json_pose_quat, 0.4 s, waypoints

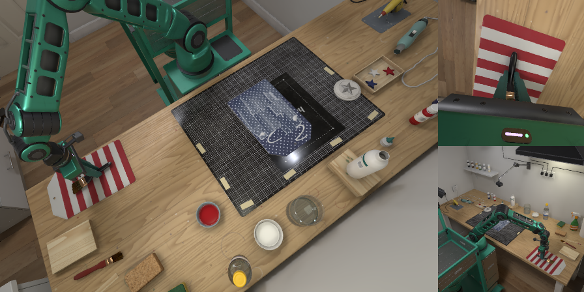R 500 -663 21, 0 0 -100, 100 7 0, 17. Camera 982 -319 775, -36 13 -92, 55 83 -9
{"arm": {"position": [0.500, -0.663, 0.021], "rotation": [0.000, -0.681, -0.732, -0.002], "gripper": 0.017}}

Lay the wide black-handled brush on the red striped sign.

{"arm": {"position": [0.500, -0.663, 0.016], "rotation": [-0.001, -0.681, -0.732, -0.001], "gripper": 0.010}}
